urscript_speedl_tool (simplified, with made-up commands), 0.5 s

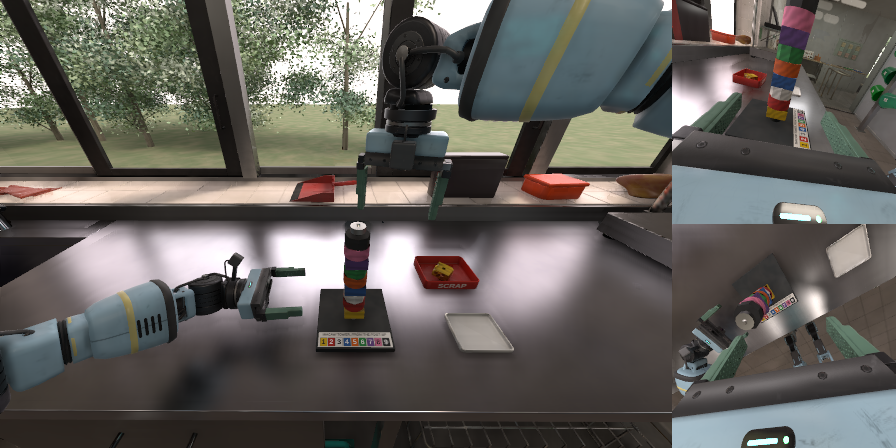R 104 169 351, 0 100 0, 95 0 -32, 110. L -87 396 374, 100 0 6, 6 0 -100, 110. Base. Camera 511, 0 50 86, 100 0 0

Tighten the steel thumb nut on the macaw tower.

right: speedl(in_tool([-0.018, 0.102, -0.004, 0.00, 0.00, 0.00]), a=5)
right: rq_move(1)
left: speedl(in_tool([0.000, 0.000, 0.000, 0.00, 0.00, 0.00]), a=5)
left: rq_move(0)
set_base([0.000, 0.000, 0.000])
